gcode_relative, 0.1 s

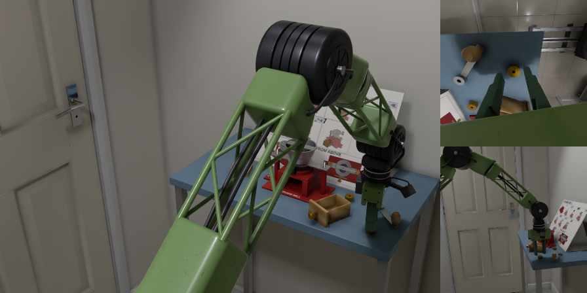R 917 -240 25, 0 0 -100, -100 0 0, 38. Base. Camera -266 -352 832, 82 36 -45, 39 -92 -3

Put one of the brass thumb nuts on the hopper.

G91 G1 X0.0 Y-0.1 Z-3.6
